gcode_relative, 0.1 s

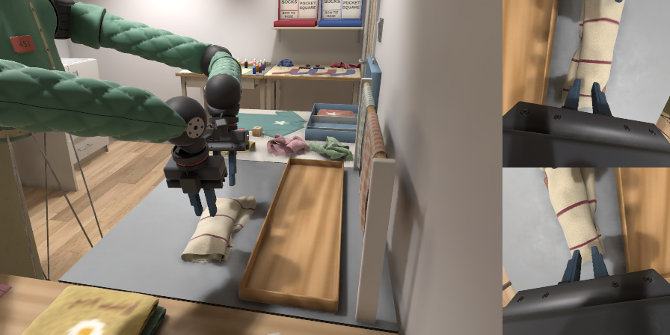R 692 -339 100, 10 23 -97, 99 -10 7, 20. L 708 -192 100, 4 -25 -97, -99 10 -7, 21. Base. Camera 875 -1063 494, -11 92 -38, 99 12 -1

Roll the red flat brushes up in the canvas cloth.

T1 G91 G1 X0.0 Y0.0 Z0.0 A0.0 B0.0 C0.0 S15.1
T2 G91 G1 X0.0 Y0.0 Z0.0 A0.0 B0.0 C0.0 S16.1
